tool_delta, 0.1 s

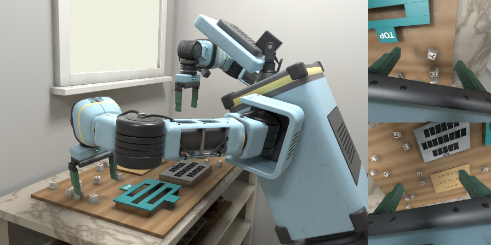R 20 213 1264, 0 100 0, -49 0 -87, 110. L -234 392 922, 8 99 11, -68 13 -72, 110. Base. Camera 471, 1 21 98, 100 -5 0

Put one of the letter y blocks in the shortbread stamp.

R500500500 L495501501494501502500
